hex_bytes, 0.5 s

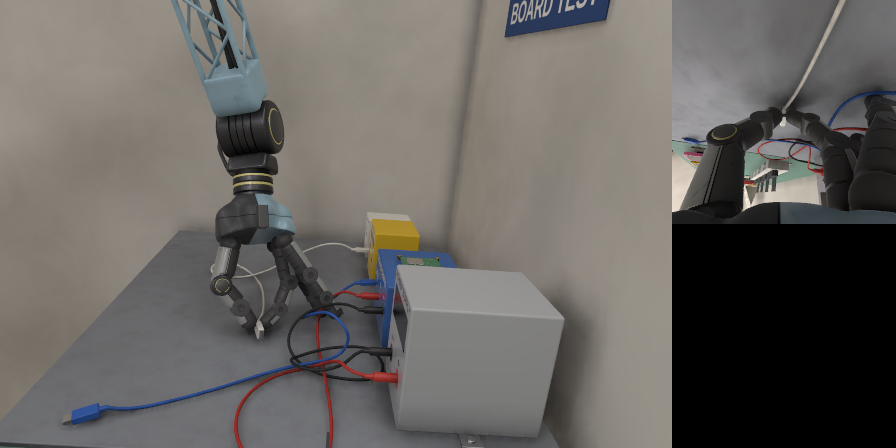R -88 350 676, 12 91 -40, 94 2 33, 3, tips 0 -14 176, 30 107 170, 0 12 178, -30 108 171. Camera 378, 2 29 96, 100 -7 0

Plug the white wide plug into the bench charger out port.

79D80F67B810802805FFF8007CF8148007CF81E80084281B800800800
